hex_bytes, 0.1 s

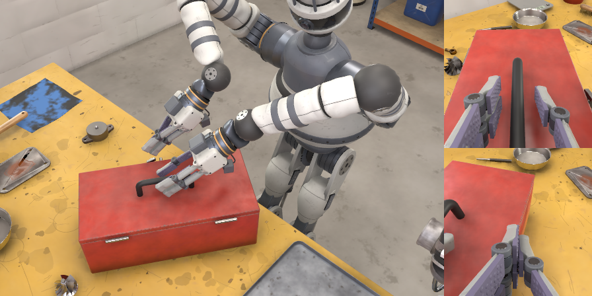R -174 816 823, -68 65 -34, -45 0 89, 0. L -131 818 720, -82 55 -18, -21 1 98, 40. Camera 993, 0 71 71, 100 1 0

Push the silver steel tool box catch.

7DC80C83B800800800FE2800800800800800800AAE
